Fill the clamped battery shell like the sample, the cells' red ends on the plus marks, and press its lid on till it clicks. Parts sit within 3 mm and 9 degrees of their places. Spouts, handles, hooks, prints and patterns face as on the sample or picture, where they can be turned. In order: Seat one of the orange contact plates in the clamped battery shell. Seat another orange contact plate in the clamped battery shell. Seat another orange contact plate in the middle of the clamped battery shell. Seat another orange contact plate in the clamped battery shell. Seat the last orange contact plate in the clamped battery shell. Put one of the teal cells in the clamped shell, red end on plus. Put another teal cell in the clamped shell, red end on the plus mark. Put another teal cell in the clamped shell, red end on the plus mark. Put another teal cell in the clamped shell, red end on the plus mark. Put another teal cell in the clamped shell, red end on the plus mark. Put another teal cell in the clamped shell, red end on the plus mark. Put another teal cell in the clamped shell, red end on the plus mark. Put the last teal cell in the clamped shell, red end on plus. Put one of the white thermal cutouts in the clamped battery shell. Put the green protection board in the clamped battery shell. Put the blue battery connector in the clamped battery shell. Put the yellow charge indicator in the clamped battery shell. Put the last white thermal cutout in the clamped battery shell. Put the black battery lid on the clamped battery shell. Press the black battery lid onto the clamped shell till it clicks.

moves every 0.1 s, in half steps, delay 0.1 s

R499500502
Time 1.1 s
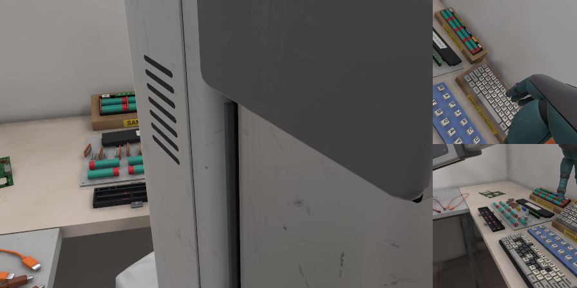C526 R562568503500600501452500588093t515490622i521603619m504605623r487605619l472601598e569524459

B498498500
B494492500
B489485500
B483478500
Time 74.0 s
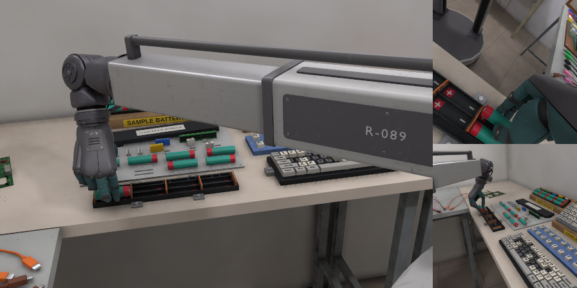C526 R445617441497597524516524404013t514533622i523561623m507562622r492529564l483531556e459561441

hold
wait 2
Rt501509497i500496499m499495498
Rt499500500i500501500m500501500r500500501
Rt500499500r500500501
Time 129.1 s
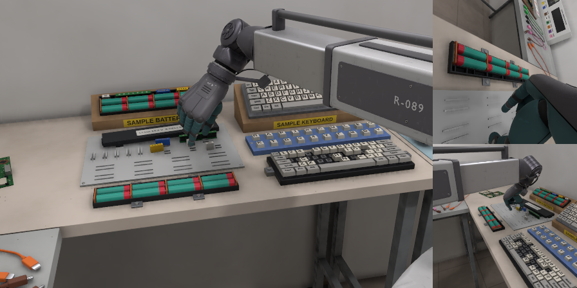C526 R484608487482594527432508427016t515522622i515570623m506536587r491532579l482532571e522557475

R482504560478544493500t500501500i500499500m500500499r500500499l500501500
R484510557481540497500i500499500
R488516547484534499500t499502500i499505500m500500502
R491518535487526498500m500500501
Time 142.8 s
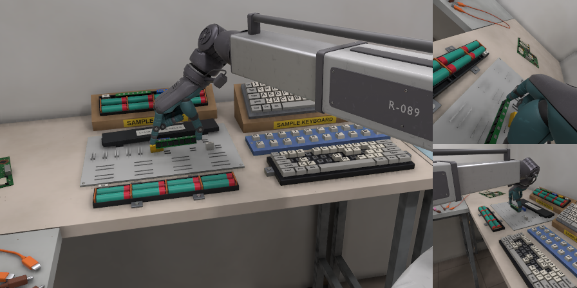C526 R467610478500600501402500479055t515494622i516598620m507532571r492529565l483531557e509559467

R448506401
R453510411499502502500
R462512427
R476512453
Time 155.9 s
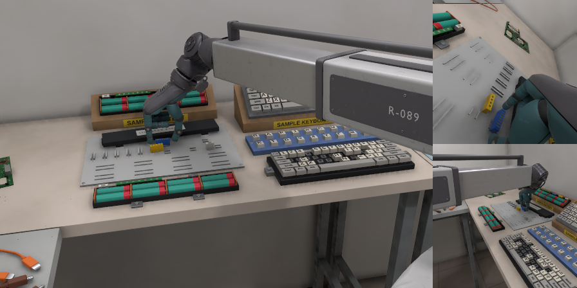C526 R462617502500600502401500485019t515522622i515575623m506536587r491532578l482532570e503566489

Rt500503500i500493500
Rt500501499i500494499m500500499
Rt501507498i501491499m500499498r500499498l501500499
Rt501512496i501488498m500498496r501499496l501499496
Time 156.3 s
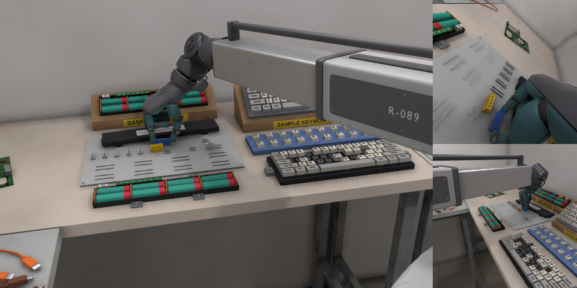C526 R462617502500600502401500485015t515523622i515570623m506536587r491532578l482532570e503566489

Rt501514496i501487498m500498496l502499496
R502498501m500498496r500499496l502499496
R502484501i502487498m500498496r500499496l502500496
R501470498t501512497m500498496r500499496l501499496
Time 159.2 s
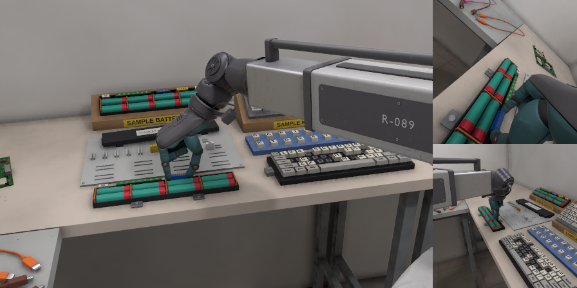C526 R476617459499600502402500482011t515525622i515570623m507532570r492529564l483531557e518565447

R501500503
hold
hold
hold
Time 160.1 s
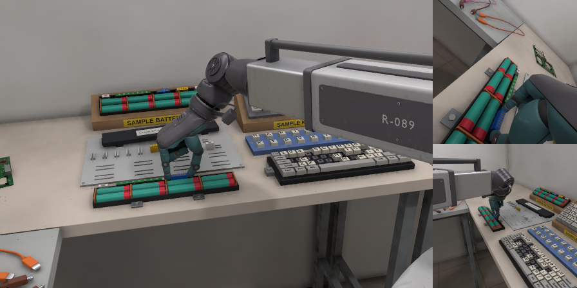C526 R476618459499600502402500482013t515524622i515572623m507532570r492529565l483531557e518565447

Rt500498500i500501500
Rt500494500i500504500m500500501r500500501
Rt500491500i499508499m500500503r500500503l499501504
Rt500493500i500506500m499502510r499501509l499500506
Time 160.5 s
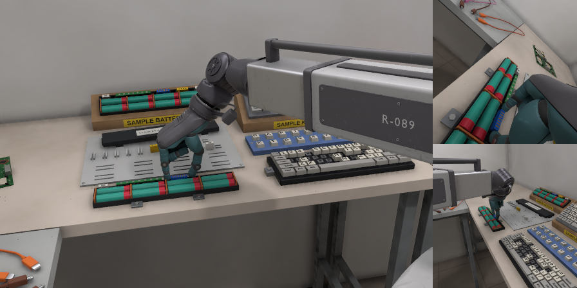C526 R476618459499600502402500482022t515518622i515577623m507532571r492529567l483532559e518565447

Ri500503500l500500510
Ri500501500m499502509r499502508l500501507
Rt500501500m500501504r500501503l500501504
Rm500501503r500501503l500501502
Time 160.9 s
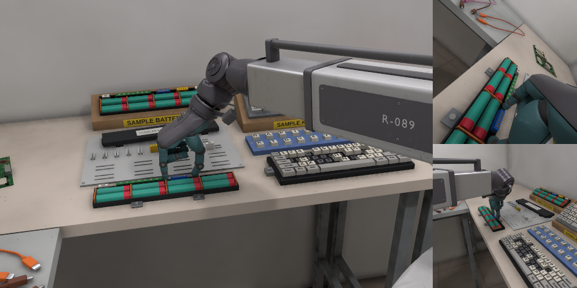C526 R476618459499600502402500482025t515516622i515577623m506534581r492530575l482532567e518566447

Rm500501503r500501502l500500502
R502500501m500501503
R503500502m500501503l500500503
R506500502m500501503
R506500502m500501503
R505500503m500501502
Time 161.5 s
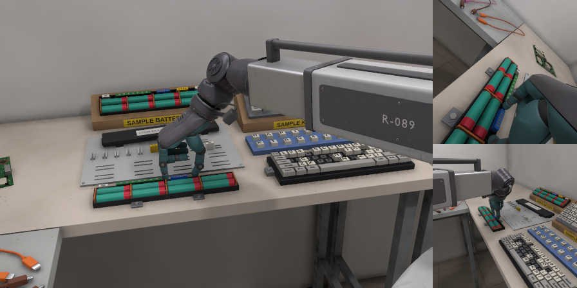C526 R477618459499600502402500482025t515517622i515578623m506535585r492532578l482532570e519566447

hold
hold
hold
R502494501
R502488501
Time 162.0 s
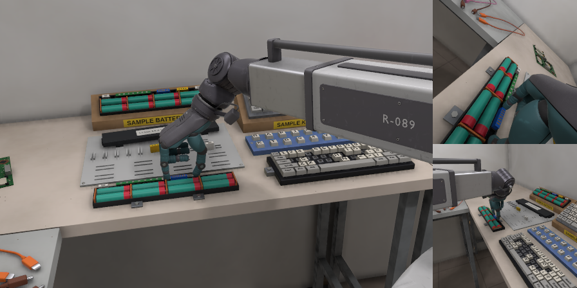C526 R477617459499600502402500482025t515517622i515578623m506536587r492532578l482532570e519565448

R502484501
R501480503i500498500
R499480509
R492482519499498502500t500505500i500493500m500500498r500499498l501500500
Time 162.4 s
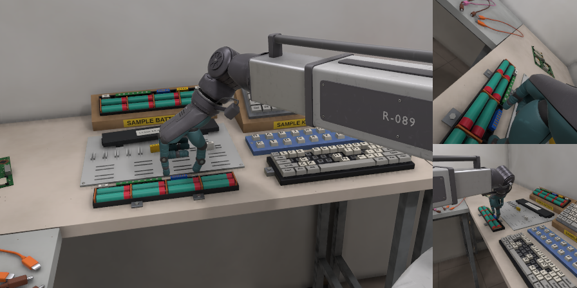C526 R477613460499600502402500482025t515517622i515577623m506536587r492532578l482532570e519562448

R482488541499496502500t500500501i500498500m500501500r500499500l500500501
R474492562500494500500t500499500
R465498578498492499500t500501500m500500501
R460500586498490499500t500502500
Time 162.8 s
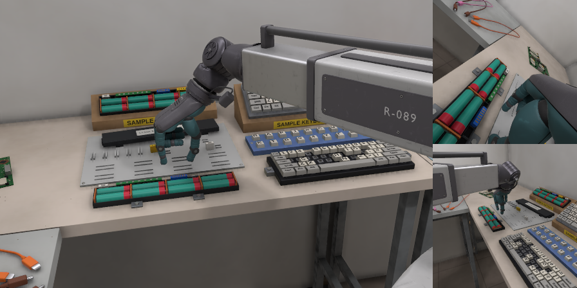C526 R472611469499600501402499478023t515517622i515575623m506537587r492531578l482532570e513561461

R457502589500490500500t500502500
R460502586500490500500
R466504576500492500500r500500499
R471504565500494500500
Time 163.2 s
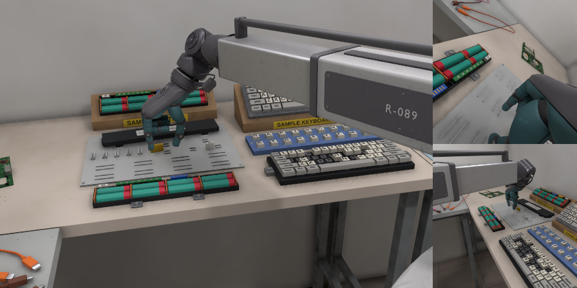C526 R463612487500600500404500471021t515520622i515575623m506536587r492531578l482532570e503561481

R481504543502496501500
R490502522502498501500
hold
hold
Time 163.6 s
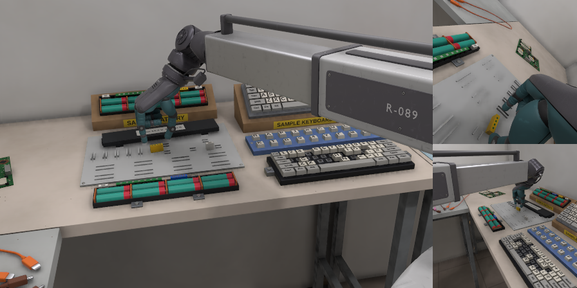C526 R459612495500600501405500468021t515520622i515575623m506536587r492531578l482532570e499562487

R502500501
hold
R502502501
R502506501
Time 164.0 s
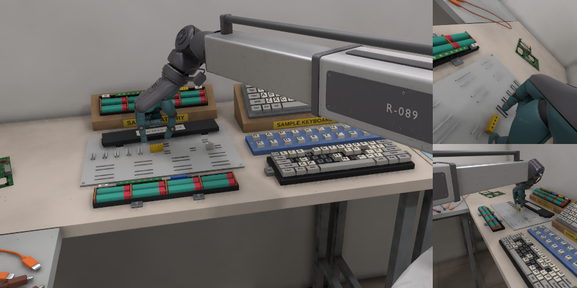C526 R460613495500600501405500468021t515520622i515575623m506536587r492531578l482532570e500562487

R502512501
R500516500
R500518500
R502516501
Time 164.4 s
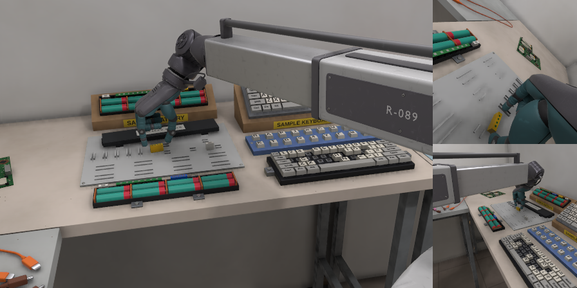C526 R459616495500600501405500468021t515520622i515575623m506536587r492531578l482532570e499565487

R502510501
R502504501
hold
Rt500503500i500497500
Rt500507500i500494500
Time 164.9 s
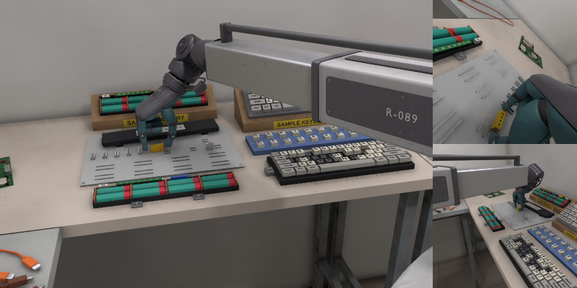C526 R460617495500600501405500468019t515521622i515574623m506536587r492531578l482532570e499566487

Rt500510500i500491500
Rt500503499i500497500
Rt501508498i501492499m500499497r500499497l501500498
Rt501511497i501488498m500498496r500499496l502499496
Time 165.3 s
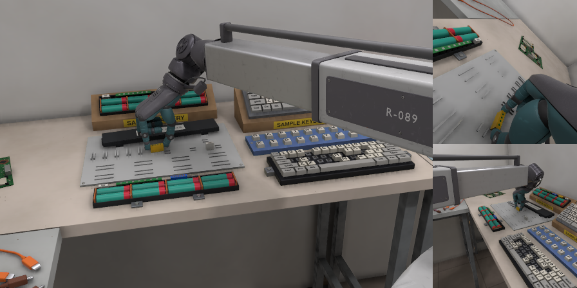C526 R460617495500600501405500468010t515527622i515568623m506536585r492531577l482532569e499566487

R502492501t501511497m500498496r500499496
R502476501t501512497i501488498m500498496r500499496l502499496
R504468498t501513497m500498496r500499496l501499496
R509468489t501512497i502488498m500499496r500499496l501499496
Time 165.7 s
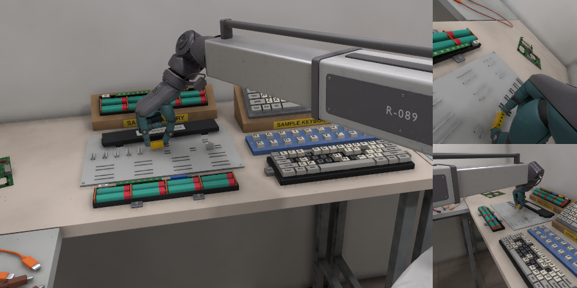C526 R460613494500600501405500468008t515527622i515568623m507533580r492529573l483530564e500563486

R524476475500502500500m500499496r500499496l501500496
R542484456500506500500m500499496r500499496l501500497
R556492437497508501500m500499496r500499496l501500497
R565496423497508501500m500499496r500499496l500500498
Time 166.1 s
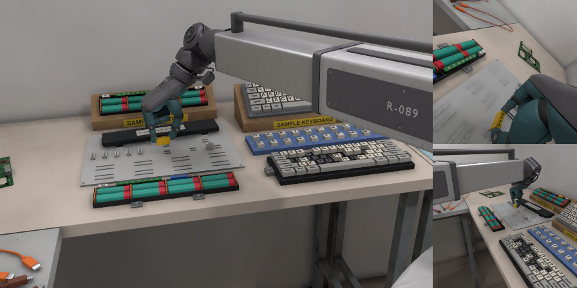C526 R470610484499600500404499473008t515527622i515568623m507532576r492528569l484530559e508559476

R570500419500510500500m500499496r500500496
R571504418500510500500
R567508424498508499500m500500497r500500497l500501499
R558510435498508499500
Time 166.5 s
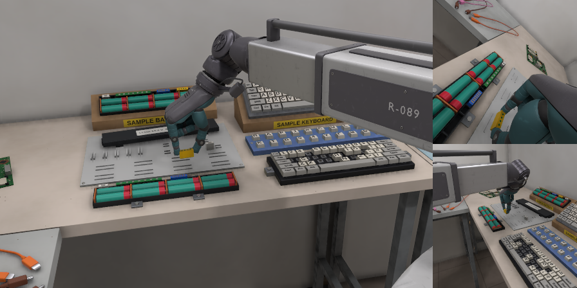C526 R484611467499600501402499479007t515527622i515568623m507532572r492528566l483530557e523560457

R543512454
R525510473498502499500m500501498r500501498
R511506491
R504502498
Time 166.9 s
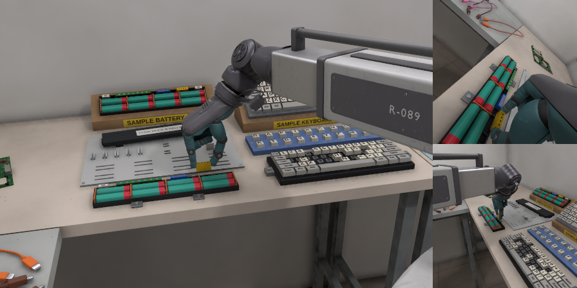C526 R489613461499600500402500481008t515527622i515568623m507533570r492529564l483531557e530561449

hold
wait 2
R501504503502502501500
R501508503
R501514503
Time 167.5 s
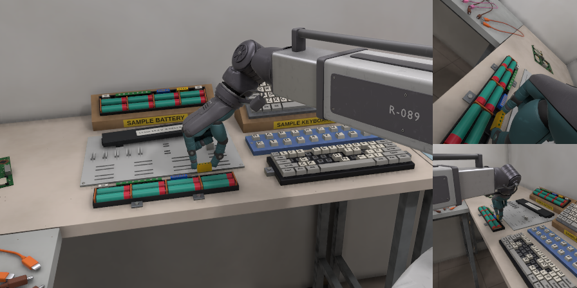C526 R489614461499600501402499482008t515527622i515568623m507533570r492529564l483531557e530562449

R499518502499500502500
R500520500
R502516501
R502508501
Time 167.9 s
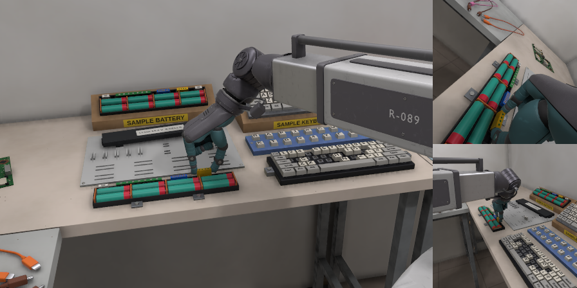C526 R489617461498600501402499482008t515527622i515568623m507533570r492529564l483531557e530565449

hold
hold
Rt501506499i501494499
Rt501500500i500499500r499500500
Rt500499500i500501500r499500500
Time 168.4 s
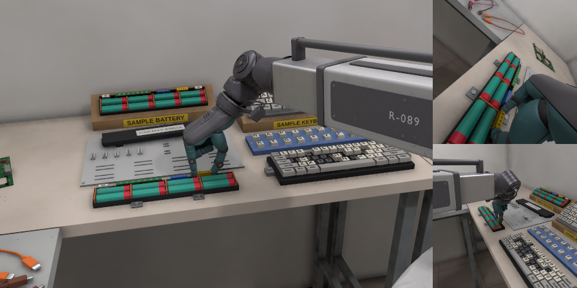C526 R489617461498600501402499482009t515527622i516569623m507533570r492529564l483531557e530566449

Rt500499500r501500500
Rt500499500i500501500r501500500
Rt500498500
Rt500494500i500505500m500500501
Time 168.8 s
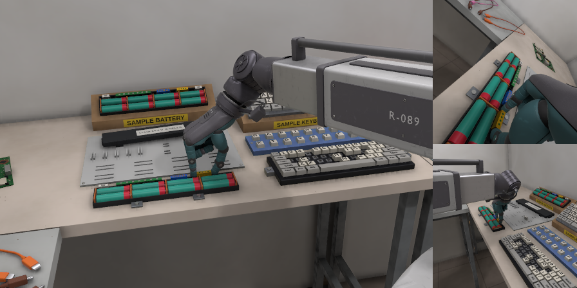C526 R489618461499600501402499482011t515526622i515571623m507533570r493529565l483531557e530566449

Rt500491500i500506500m500502505r499500504l500500502
Rt500490500m500501510r499502509l499500509
Rt500492500m500502512l499500506
Rr499502508l500501509
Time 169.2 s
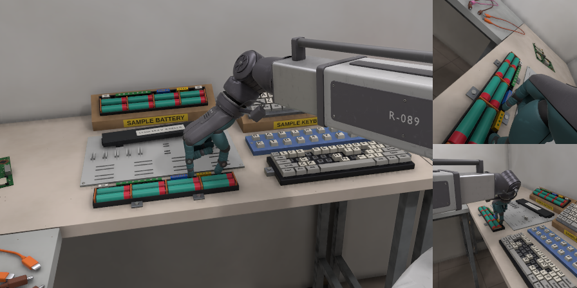C526 R489618461499600501402499482023t515517622i515577623m507534579r492530572l482531563e530566449

Rt500498500m499502504r499501505l500502507
R503500502m499501503
Rt500501500m500501503
R503500502
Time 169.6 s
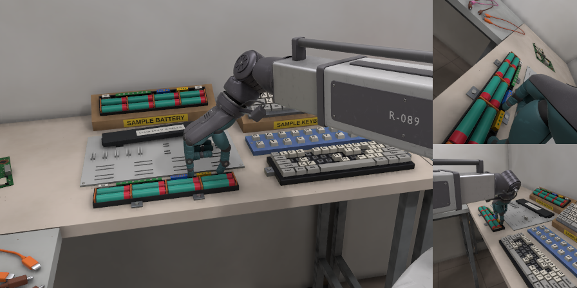C526 R489617461499600501402499482026t515515622i515577623m506536585r491531578l482532570e530566449

R503500502t500503500m500501502
R503500502l500500501
hold
hold
R503500502
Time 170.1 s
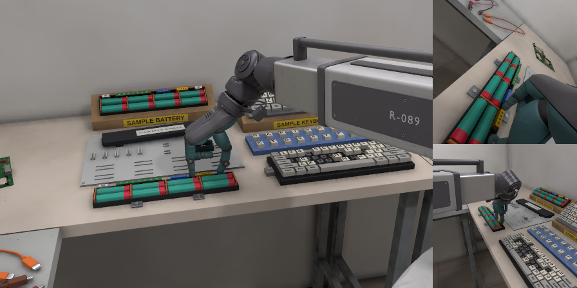C526 R490617461498600501402499482024t515518622i515577623m506536586r491531578l482532570e531566449

hold
R503496502
R502490501t500501500
R502484501
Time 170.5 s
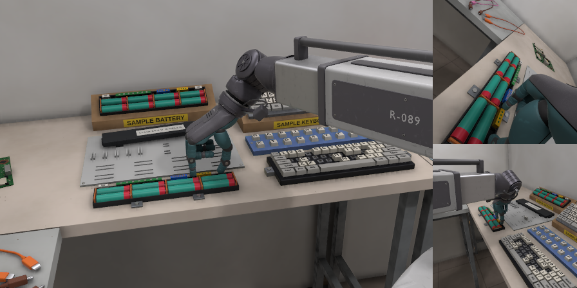C526 R490617461498600501402499482023t515518622i515577623m506536586r491531578l482532570e531565449

R501480503t500499500i499495500
R502480511502500501500t500503500i500493500
R502484526504498501500t500504500
R503488550506494502500
